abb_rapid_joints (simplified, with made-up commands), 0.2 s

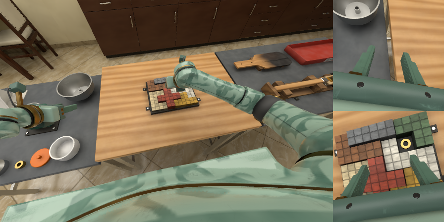R joints 48 31 -59 104 52 -98 -92, 541 -146 98, 57 0 -83, 0 -100 0, 78. L joints 77 81 -98 126 45 -45 -111, 465 327 155, 68 -17 -71, -25 -97 0, 50. Torso joints 374. Base. Camera 120 -13 574, 50 -10 -86, -20 -98 0
T_ROB_R: MoveAbsJ [47.7,30.6,-58.9,104.0,52.4,-98.2,-91.9], v10, fine, tool0;
T_ROB_R: g_MoveTo 77.8;
T_ROB_L: MoveAbsJ [76.8,81.5,-97.6,126.5,44.6,-44.9,-111.0], v10, fine, tool0;
T_ROB_L: g_MoveTo 50.1;
Set_torso [373.9];
Set_base [0.0,0.0,0.0];

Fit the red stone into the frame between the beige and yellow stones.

T_ROB_R: MoveAbsJ [45.2,40.8,-56.5,114.7,51.5,-96.2,-91.5], v300, fine, tool0;
T_ROB_R: g_MoveTo 100.2;
Set_base [0.1,-0.1,0.0];
